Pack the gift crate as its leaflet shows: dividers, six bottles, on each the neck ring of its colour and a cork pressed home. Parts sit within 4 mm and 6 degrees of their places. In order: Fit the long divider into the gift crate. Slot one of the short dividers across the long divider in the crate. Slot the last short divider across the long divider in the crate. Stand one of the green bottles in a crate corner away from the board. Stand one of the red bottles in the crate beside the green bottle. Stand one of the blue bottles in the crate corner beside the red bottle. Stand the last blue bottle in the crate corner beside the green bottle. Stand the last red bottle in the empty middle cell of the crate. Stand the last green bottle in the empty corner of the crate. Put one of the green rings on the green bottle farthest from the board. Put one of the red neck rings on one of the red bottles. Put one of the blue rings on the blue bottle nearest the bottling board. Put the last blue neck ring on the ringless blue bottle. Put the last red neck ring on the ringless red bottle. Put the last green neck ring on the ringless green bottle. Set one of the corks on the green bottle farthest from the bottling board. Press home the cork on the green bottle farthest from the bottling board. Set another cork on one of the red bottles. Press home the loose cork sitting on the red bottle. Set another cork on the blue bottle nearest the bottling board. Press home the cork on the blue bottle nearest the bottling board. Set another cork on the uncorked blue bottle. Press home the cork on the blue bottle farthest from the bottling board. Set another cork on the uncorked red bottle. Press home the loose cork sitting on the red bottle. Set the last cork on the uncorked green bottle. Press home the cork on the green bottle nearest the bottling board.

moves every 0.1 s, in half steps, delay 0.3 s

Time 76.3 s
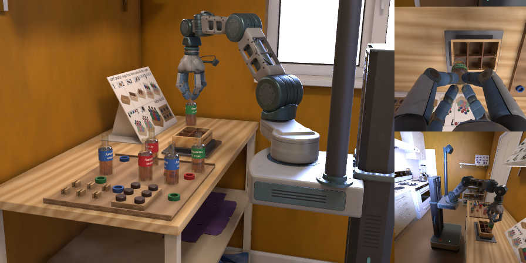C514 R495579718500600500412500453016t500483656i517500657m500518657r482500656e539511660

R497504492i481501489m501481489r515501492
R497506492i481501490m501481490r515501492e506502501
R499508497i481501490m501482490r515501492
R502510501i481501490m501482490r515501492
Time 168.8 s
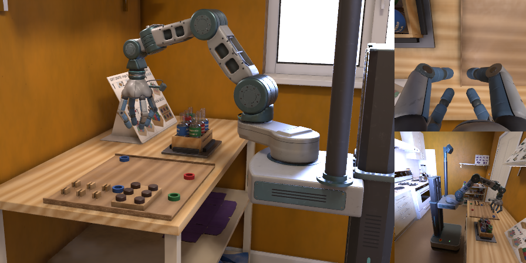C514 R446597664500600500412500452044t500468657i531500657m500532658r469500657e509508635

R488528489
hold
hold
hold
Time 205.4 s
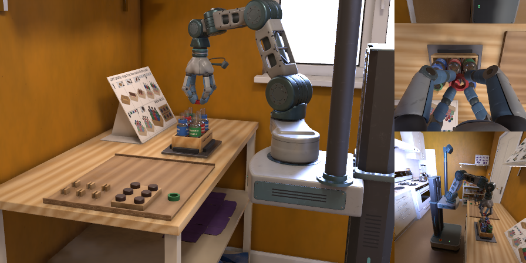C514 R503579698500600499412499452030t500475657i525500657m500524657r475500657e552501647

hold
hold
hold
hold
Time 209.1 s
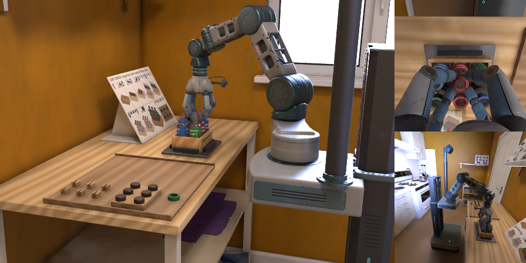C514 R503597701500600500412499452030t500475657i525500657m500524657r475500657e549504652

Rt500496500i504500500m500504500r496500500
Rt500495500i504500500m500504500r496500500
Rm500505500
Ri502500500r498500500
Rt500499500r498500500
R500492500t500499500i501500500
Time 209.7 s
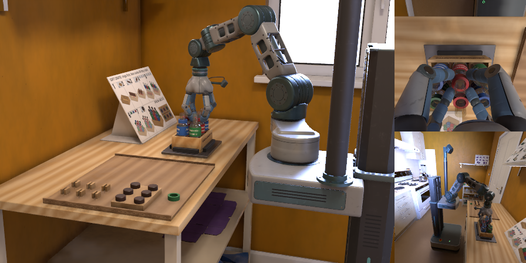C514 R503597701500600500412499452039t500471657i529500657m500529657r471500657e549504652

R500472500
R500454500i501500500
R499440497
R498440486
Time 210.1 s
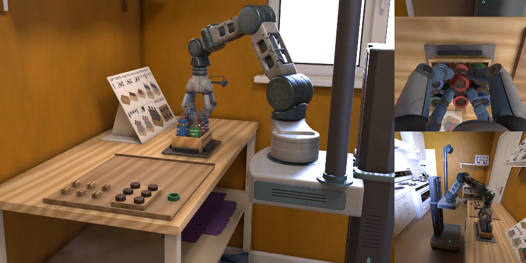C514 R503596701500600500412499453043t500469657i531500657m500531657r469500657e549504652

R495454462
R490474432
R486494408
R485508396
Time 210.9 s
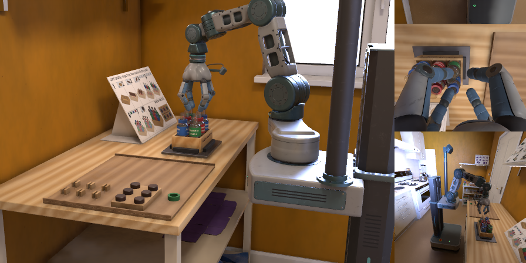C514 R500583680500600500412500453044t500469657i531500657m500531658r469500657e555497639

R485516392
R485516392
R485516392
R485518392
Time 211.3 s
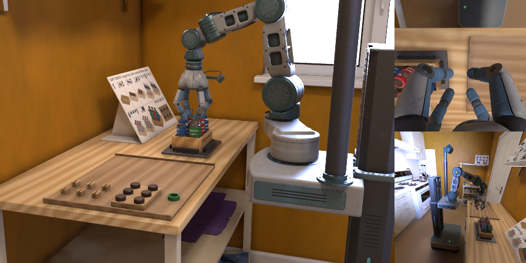C514 R497586657500600501412500453044t500469657i531500657m500531658r469500657e558494630

R485518392
R485516392
R485516392
R485516392
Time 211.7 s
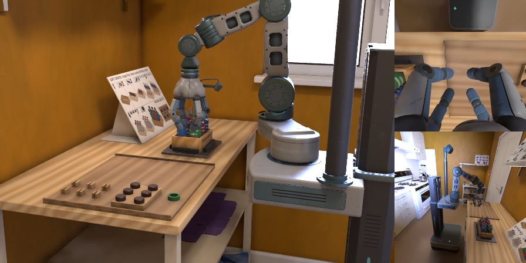C514 R494590634500600501412500453044t500469657i531500657m500531658r469500657e559493625

R485516392
R485516392
R485516392
R485518392498500499500
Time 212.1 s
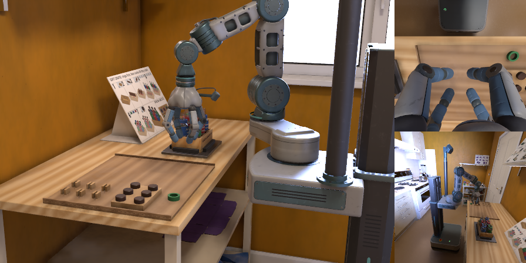C514 R491594611500600501412500453044t500469657i531500657m500531658r469500657e554493622

R485520393
R485522396e445512459
R487528406
R492534424
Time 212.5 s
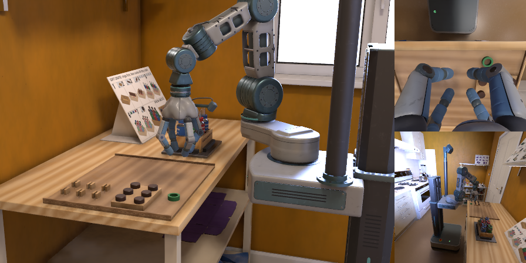C514 R488597588500600501412500453044t500469657i531500657m500531658r469500657e544493616

R491534451
R497528476
R500514496
R500504500
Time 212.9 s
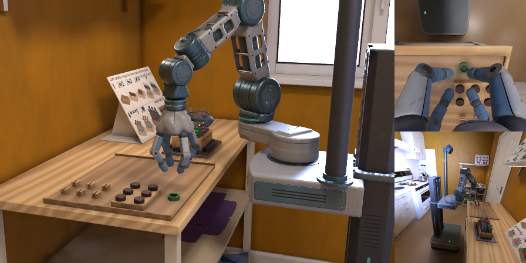C514 R485604570500600501412501453044t500469657i531500657m500532658r469500657e532495606

hold
hold
R499516502
R498536504
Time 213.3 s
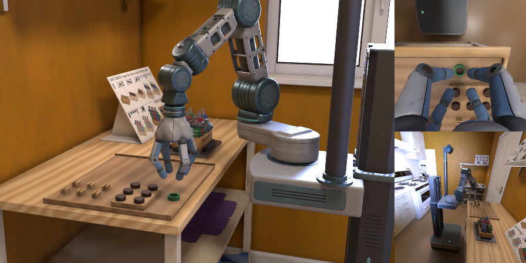C514 R485607568500600500412500453044t500469657i531500657m500532658r469500657e529496603

R498554504
R498562504
R499554502
R500538500
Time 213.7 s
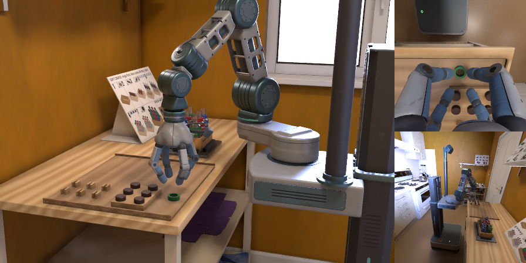C514 R485611568500600500412500453044t500469657i531500657m500532658r469500657e528497602

R500526500
R500520500
hold
hold
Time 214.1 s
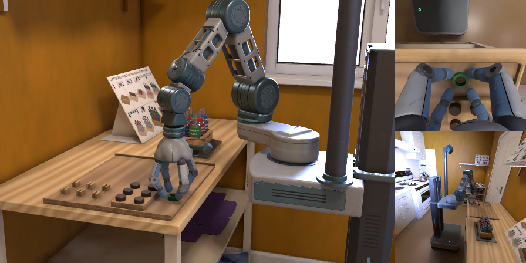C514 R485622569500600500412500453044t500469657i531500657m500532658r469500657e521500597

Rt500504500i496500500m500495500r504500500
hold
Rt500504500i496500500r504500500
Rt500504500i496500500m500495500r504500500
R500502500t500504500i496500500m500495500r504500500
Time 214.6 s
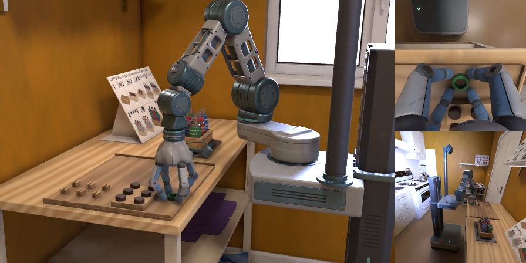C514 R485623569500600500412500453044t500469657i531500657m500531657r469500657e520501596

Rt500504500i496500500m500495500r504500500
Rt500501500i499500500m500499500r501500500
Rt500503499i495500498m500494498r505500498
Rt500505497i492500496m500492496r507500496
Rt500505498r507500497
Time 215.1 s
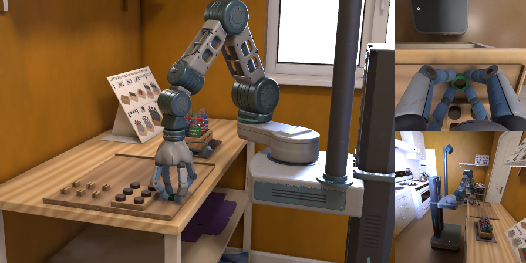C514 R485623569500600500412500453031t500475657i525500657m500525658r475500657e520501596

Ri493500497
R502500501
R502496501
R500492500
R500490500
R500486500
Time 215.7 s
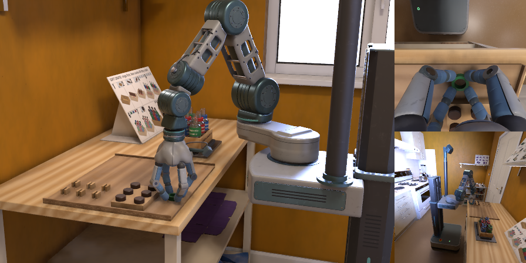C514 R485623569500600500412500453030t500475657i525500657m500525657r475500657e520501596

R502482501
R501470507
R503458521
R506448550
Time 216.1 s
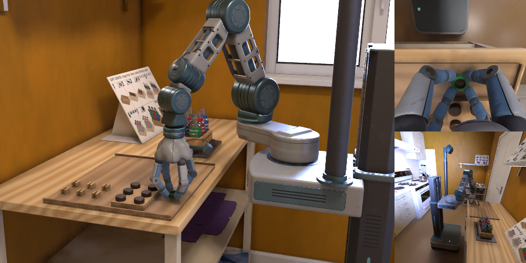C514 R485621569500600500412500453031t500475657i525500657m500524657r475500657e521501597

R510446577
R511452593
R513460603
R512466605
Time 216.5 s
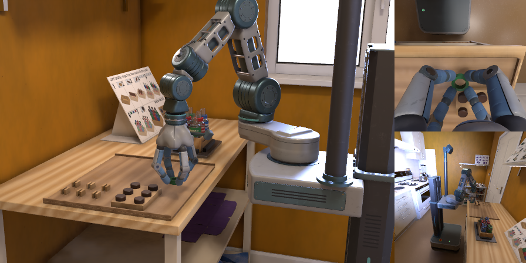C514 R486612576500600500412500452031t500475657i525500657m500524657r475500657e528497603

R513468607
R513468607
R514468606
R512470605
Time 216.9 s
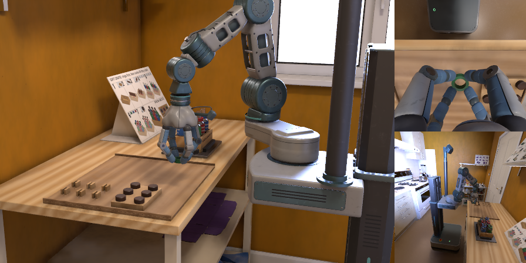C514 R488603597500600499412499452030t500475657i525500657m500524657r475500657e541494616

R512470605
R514470606
R514468606
R511468607
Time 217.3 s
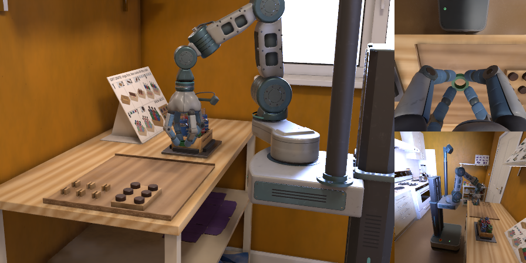C514 R491597620500600499412500452030t500475657i525500657m500524657r475500657e552493622

R511468607e510502525
R512470605
R514470606
R512470605
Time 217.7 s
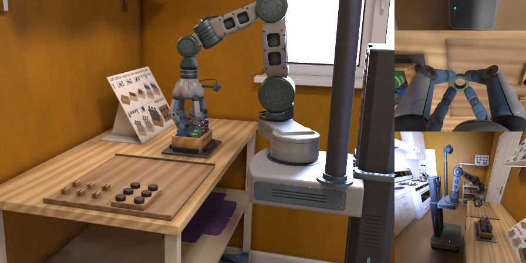C514 R494590642500600499412500452030t500475657i525500657m500524657r475500657e557493626

R511470607
R515472608
R513478603
R510492590
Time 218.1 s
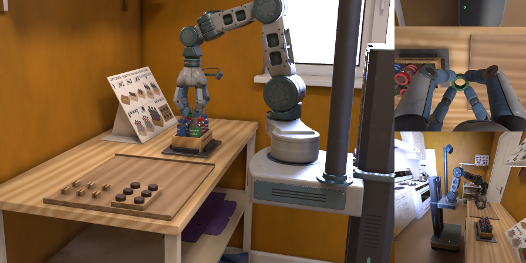C514 R497583665500600499412500452030t500475657i525500657m500524657r475500657e557494632

R508508572
R505524543
R503530517
R501520503
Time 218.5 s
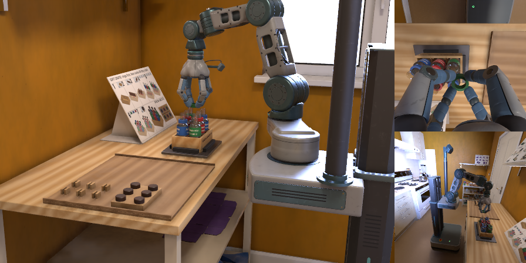C514 R499580685500600499412499452030t500475657i525500657m500524657r475500657e553497640

hold
hold
hold
R499502497
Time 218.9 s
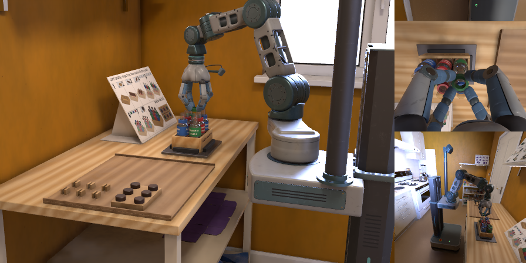C514 R500584689500600499412500453030t500475657i525500657m500524657r475500657e551499643

R499506497
R499508497
R501510498
R501512498
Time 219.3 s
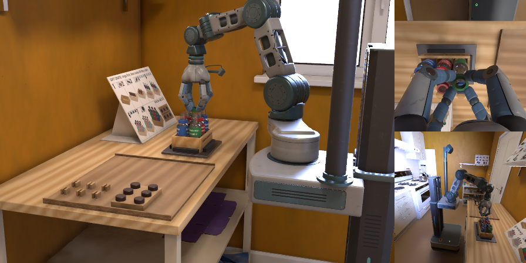C514 R500585689500600500412500453030t500475657i525500657m500524657r475500657e551498643

R500512500
R500512500
R500512500
R500512500
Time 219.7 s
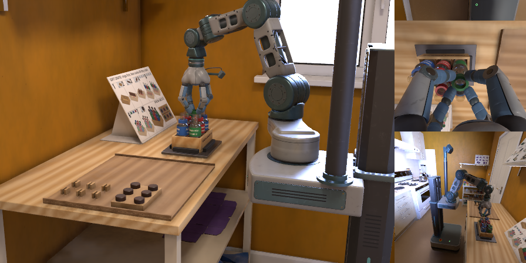C514 R500587688500600500412500453030t500475657i525500657m500524657r475500657e551499643

R500510500
R500510500
R500510500
R500512500
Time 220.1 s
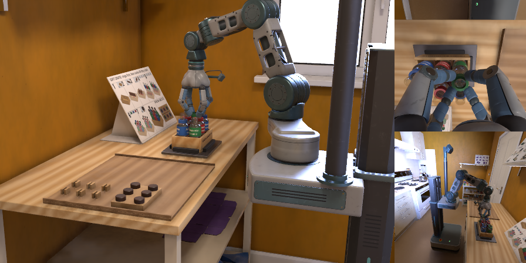C514 R500590689500600499412500453030t500475657i525500657m500524657r475500657e550499644

R500512500
R500512500
R500512500
R500512500
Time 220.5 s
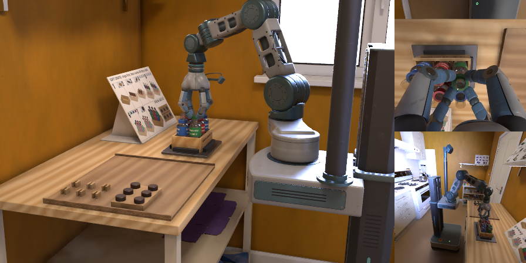C514 R500592689500600500412500453030t500475657i525500657m500524657r475500657e550499644

R500510500
R499510497
R499512497t500505498i494500498m499494498
R500512500
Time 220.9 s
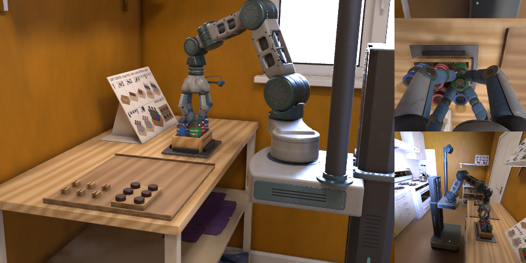C514 R500595689500600499412500453030t500475657i525500657m500524657r475500657e549500645

R500510500
hold
R500500500
hold
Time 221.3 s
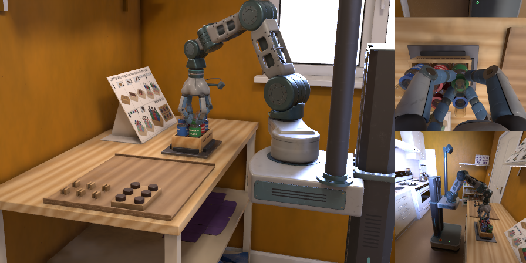C514 R500597688500600500412500453030t500475657i525500657m500525657r476500657e549500645

hold
hold
hold
hold
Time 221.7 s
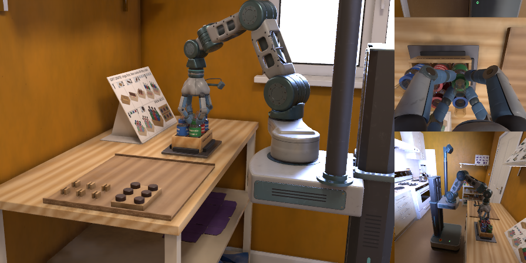C514 R500597688500600500412500453030t500475657i525500657m500525657r476500657e549500645

Rt500502499i496500499m500496499r504500499
Rt500501500i499500500m500499500r501500500
Rt500498500i502500500m500502500r498500500
Rt500496500i504500500m500504500r496500500
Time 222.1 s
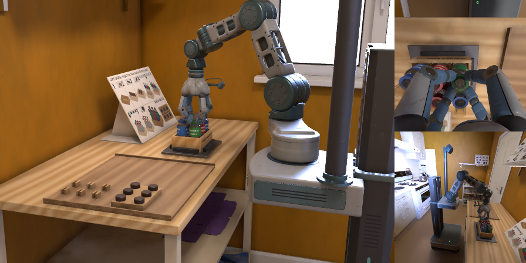C514 R500597688500600500412500453030t500475657i525500657m500525657r476500657e549500645

Rt500496500i505500500m500505500r495500500
Rt500497500
Rt500498500m500503500
Rt500498500r498500500
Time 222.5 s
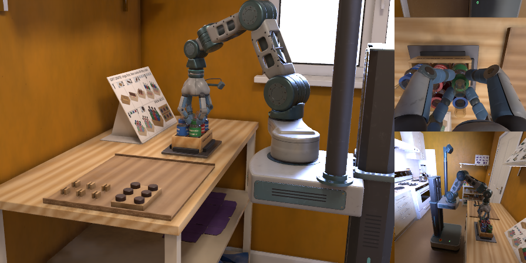C514 R500597688500600500412500453037t500472657i528500657m500528658r473500657e549500645

R500494500i501500500
R500478500
R500460500
R500446500
R500446500
